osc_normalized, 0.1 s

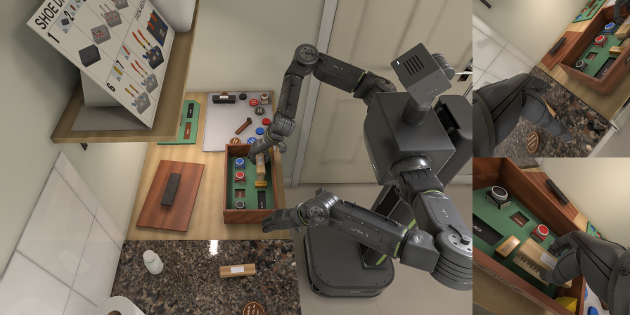R 520 -56 83, -11 2 -99, 99 0 -11, 29, tips 13 19 104, 20 60 105, 5 61 105, -9 36 47, -19 35 43. L 469 285 191, 0 0 -100, -97 25 0, 81, tips 13 10 103, 18 -89 104, 3 -90 105, -11 -90 102, -24 -88 86. Base. Camera 576 732 1088, 3 -63 -78, -100 -1 -3

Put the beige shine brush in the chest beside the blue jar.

[-0.004, 0.007, -0.011, 0.000, 0.000, 0.000, 0.66, 0.000, 0.000, 0.000, 0.000, 0.000, 0.000, 0.000, 0.000, 0.000, 0.000, 0.000, 0.000, 0.000, 0.000, 0.000, 0.000, 0.000, 0.000, 0.000, 0.000, 0.000, -1.00, 0.000, 0.000, 0.000, 0.000, 0.000, 0.000, 0.000, 0.000, 0.000, 0.000, 0.000, 0.000, 0.000, 0.000, 0.000, 0.000, 0.000, 0.000]
